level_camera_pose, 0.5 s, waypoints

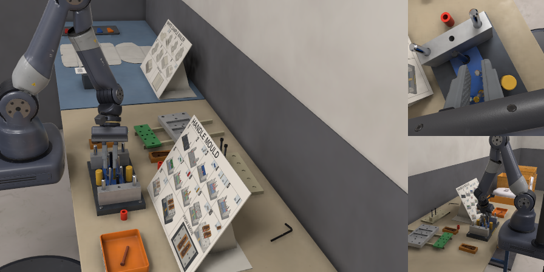R -239 791 1166, 7 84 -54, -99 1 -13, 17. Base. Camera 899, 4 49 87, 100 -7 0
R440698542507584446401501487017 B500500500

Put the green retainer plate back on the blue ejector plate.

R445689558506590456402498481058
